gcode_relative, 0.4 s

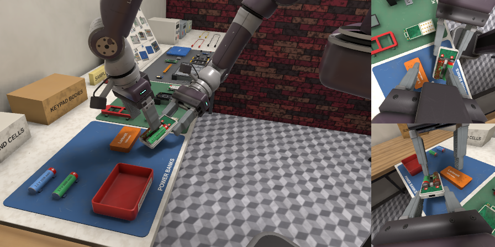R 423 264 51, -1 86 -50, 100 1 0, 51. L 454 322 82, 0 -38 -92, -100 -1 0, 68. Base. Camera 16 665 395, 57 -65 -51, -73 -68 6

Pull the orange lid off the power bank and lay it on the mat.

T1 G91 G1 X-0.2 Y-0.2 Z0.1 A0.0 B0.0 C0.0 S41.1
T2 G91 G1 X-25.4 Y-0.2 Z-0.3 A0.0 B-0.2 C0.0 S68.1
